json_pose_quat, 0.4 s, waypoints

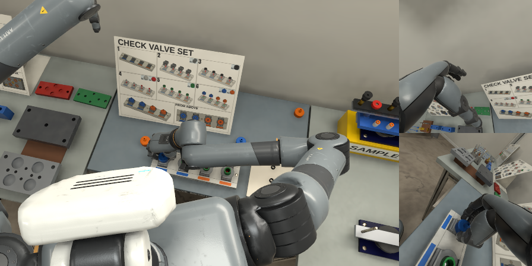R 408 -28 52, 0 0 -100, 42 91 0, 28, tips 17 22 123, 25 67 125, 6 67 124, -14 42 57. L 624 47 506, 0 0 -100, -100 0 0, 96, tips 17 13 122, 29 -106 123, 6 -107 125, -18 -107 121. Camera 24 -73 1032, 41 -9 -91, -21 -98 0
{"right": {"position": [0.408, -0.028, 0.052], "rotation": [0.002, -0.216, -0.976, -0.001], "gripper": 0.028, "thumb": [0.017, 0.022, 0.123], "index": [0.025, 0.067, 0.125], "middle": [0.006, 0.067, 0.124], "ring": [-0.014, 0.042, 0.057]}, "left": {"position": [0.624, 0.047, 0.506], "rotation": [0.000, 0.707, -0.707, 0.000], "gripper": 0.096, "thumb": [0.017, 0.013, 0.122], "index": [0.029, -0.106, 0.123], "middle": [0.006, -0.107, 0.125], "ring": [-0.018, -0.107, 0.121]}}

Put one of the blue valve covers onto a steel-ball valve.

{"right": {"position": [0.408, -0.029, 0.051], "rotation": [0.003, -0.216, -0.976, 0.000], "gripper": 0.037, "thumb": [0.017, 0.016, 0.123], "index": [0.026, 0.074, 0.125], "middle": [0.006, 0.074, 0.124], "ring": [-0.014, 0.041, 0.059]}, "left": {"position": [0.625, 0.047, 0.506]}}
